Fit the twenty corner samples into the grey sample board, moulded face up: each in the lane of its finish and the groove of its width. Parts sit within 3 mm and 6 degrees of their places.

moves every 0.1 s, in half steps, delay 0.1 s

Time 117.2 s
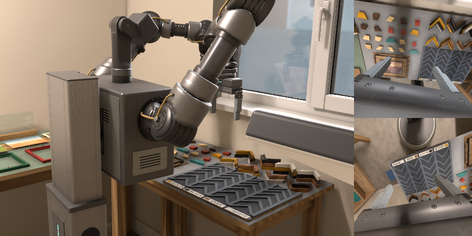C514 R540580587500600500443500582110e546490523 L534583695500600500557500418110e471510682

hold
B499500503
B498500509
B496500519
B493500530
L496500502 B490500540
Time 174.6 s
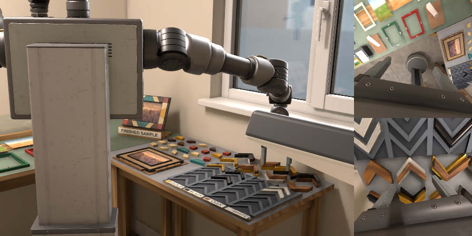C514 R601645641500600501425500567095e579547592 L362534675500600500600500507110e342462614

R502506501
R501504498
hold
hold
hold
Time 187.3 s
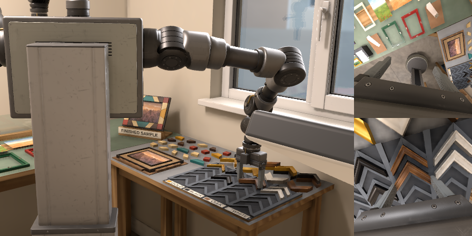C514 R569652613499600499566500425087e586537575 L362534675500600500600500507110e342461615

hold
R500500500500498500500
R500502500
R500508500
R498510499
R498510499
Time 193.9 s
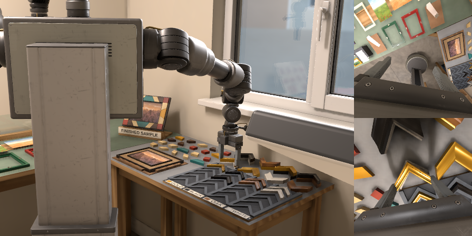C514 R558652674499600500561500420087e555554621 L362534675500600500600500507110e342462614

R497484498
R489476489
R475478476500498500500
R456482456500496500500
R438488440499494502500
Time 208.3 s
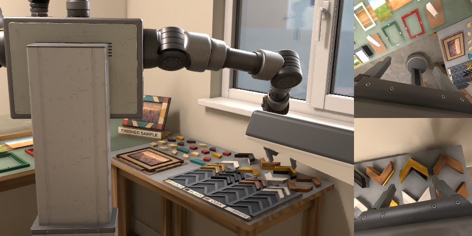C514 R610645647533589533571500429095e585540579 L362534675500600500600500507110e342462614

R503504502
hold
hold
hold
R507512508
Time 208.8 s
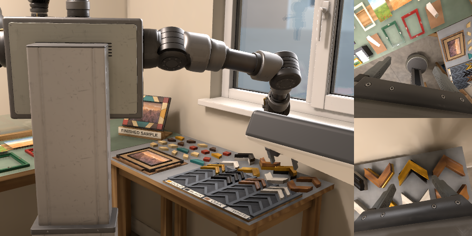C514 R611646648533589533571500429095e584541579 L362534675500600500600500507110e342462614

R515524514
R518530516
R517524513
R510514507
hold
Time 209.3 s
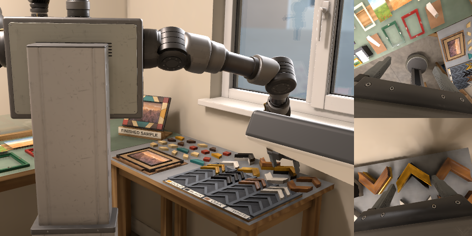C514 R614651651533589532571500429095e582545583 L362534675500600500600500507110e342462614

hold
hold
hold
R500500500500498500460
R500500500500498500460
R500498500500500500460
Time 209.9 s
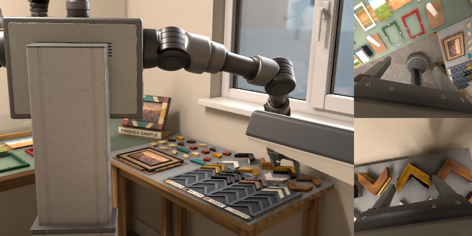C514 R614651651533589533571500430095e582546584 L362534675500600500600500507110e342462614

R500498500500500500460
R500498500500500500490
R500500500500500500490
R500500500500500500490
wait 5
R494492495
R484482491
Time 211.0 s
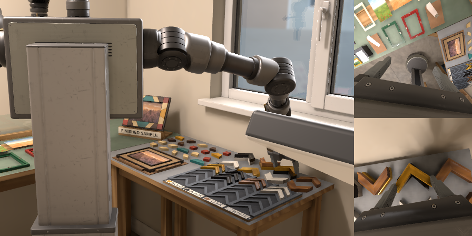C514 R614651651533589533571500430087e582546584 L362534675500600500600500507110e342462614

R468476486
R448478486500502500500
R421482488
R398488492500502500500e503486500
R385494495500502500500
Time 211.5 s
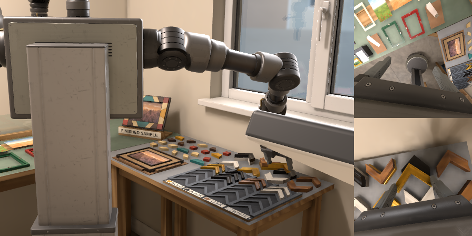C514 R604647648533588533571500429087e584541580 L362534675500600500600500507110e342462614

R378498498
R377502499499504502500
R377502499
R377502499
R377500499500502500500
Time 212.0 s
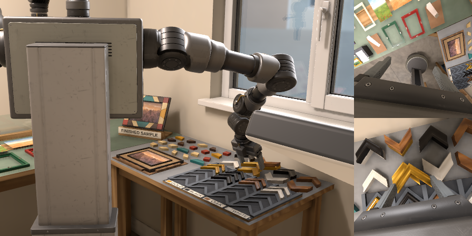C514 R575646647534589532569500427087e582544585 L362534675500600500600500507110e342462614

R377500499500504500500e459542567
R377500499e448544578
R380500499500504500500
R383502499e424546590
R400506499e424528590
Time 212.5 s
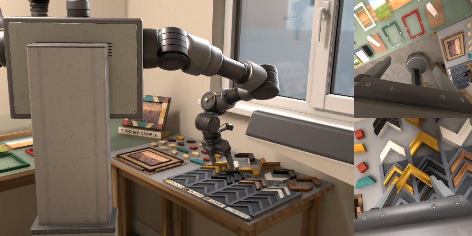C514 R545646646534589531567500426087e572554600 L362534675500600500600500507110e342462614

R420508499497502500500e430512582
R453512499e450502555
R478514499e471500528
R494516498e487496513
R498514499e492498507
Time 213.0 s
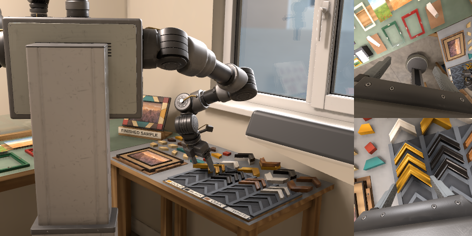C514 R528648646535589530566499425087e558558616 L362535675500600500600500507110e342462614

R501512498e495494506
R500506500
hold
hold
hold
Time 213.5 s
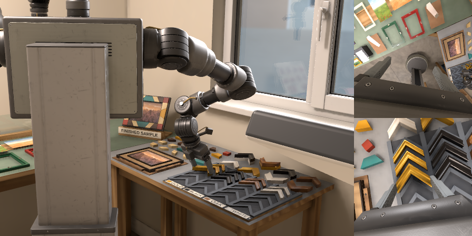C514 R528650646534589530566500425087e557557618 L362534675500600500600500507110e342462614

R500502500
R500506500
R500510500
R500512500
R500510500
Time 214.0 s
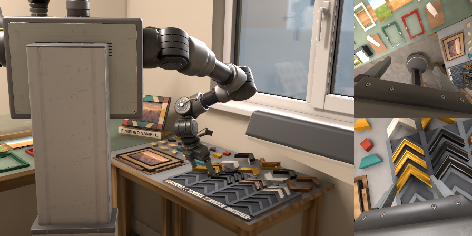C514 R528652646534589530566500425087e557557618 L362534675500600500600500507110e342462614

R500508500
hold
hold
hold
R498502499500500500510
R498502499500500500508
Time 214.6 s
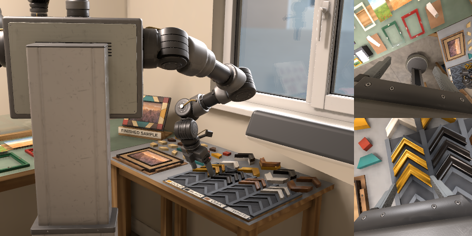C514 R528653646535589530566499425087e556558617 L362534675500600500600500507110e342462614

hold
R500500500
hold
hold
R500486500
R502474501e501476511
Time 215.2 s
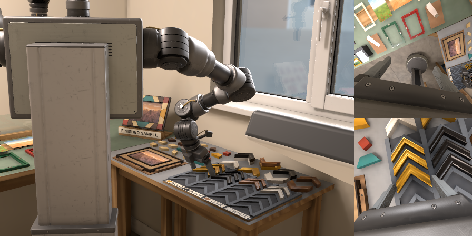C514 R528653646535589530566499425095e556558617 L362534675500600500600500507110e342462614

R505466504499506502500e500462520
R511466506498514503500e499454524
R529470512496536509500e502442524
R551476519492560514500e509440514
R574484529491586521500
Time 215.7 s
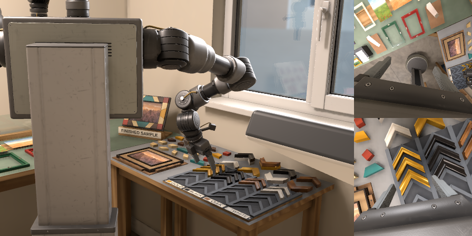C514 R532646648535591523554500416095e556549622 L362535675500600500600500507110e342462614

R584490534492602527500
R592496538497610530500
R592498538503612532500
R592500535509610532500
R592498538515610529500
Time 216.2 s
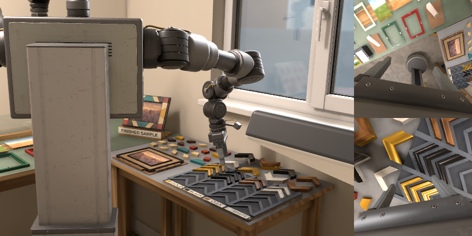C514 R553644657518598494469500405095e563543617 L362534675500600500600500507110e342462614

R592500538522610524500
R593500536525610519500
R593500536528610516500
R595498537530612510500
R592498538530610503500
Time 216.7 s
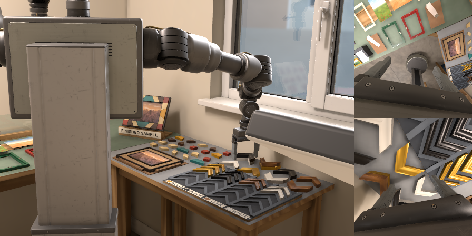C514 R575644666497600507404500471095e569545609 L362534675500600500600500507110e342462614

R589500538532610497500
R588500537532606491500
R582500535527600488500e495516496
R564502529520580487500e485516516
R547506524514558488500
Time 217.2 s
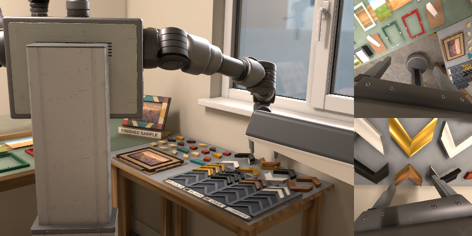C514 R597644675517595526418500557095e572549603 L362534675500600500600500507110e342462614

R527508513509534492500
R512508507504514495500
R503506502
hold
R499502502500500500500
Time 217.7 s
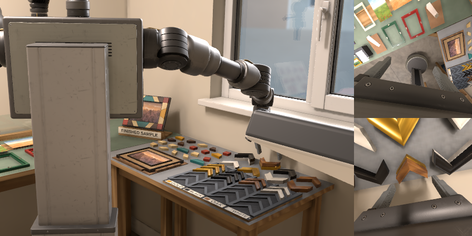C514 R602646677527593526432500573095e568552607 L362534675500600500600500507110e342462614

hold
hold
hold
hold
R504512501
R509524504
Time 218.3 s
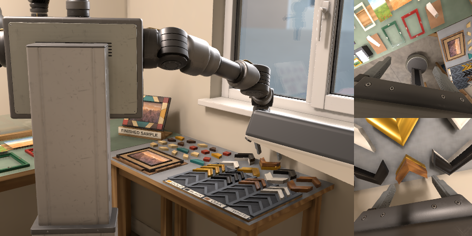C514 R602646678527593526432500573095e568553607 L362534675500600500600500507110e342462614

R508530506
R507522508
R505514504
R502504501
hold
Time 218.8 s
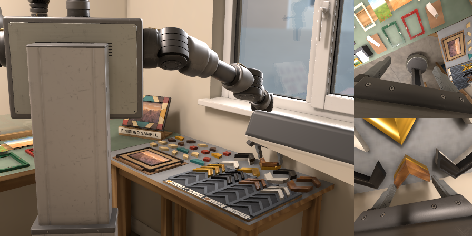C514 R604651679527593526432500573095e563557611 L362535675500600500600500507110e342462614

hold
hold
R500500500500500500460
R500500500500500500460
R500498500500500500460
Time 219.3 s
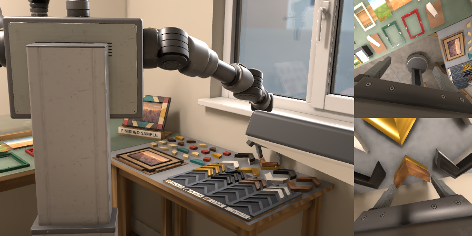C514 R604651679527593526432500573088e563557611 L362534675500600500600500507110e342462614

R500498500500500500490
R500498500500500500490
R500500500500500500490
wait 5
R497492498
R493484492500496500500
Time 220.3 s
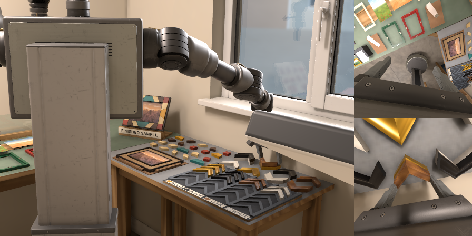C514 R604651679527593526432500573087e562557612 L362534675500600500600500507110e342462614

R486478479500482500500
R478478463500464500500
R465482443500438500500
R454486425502414501500
R447494412499394502500
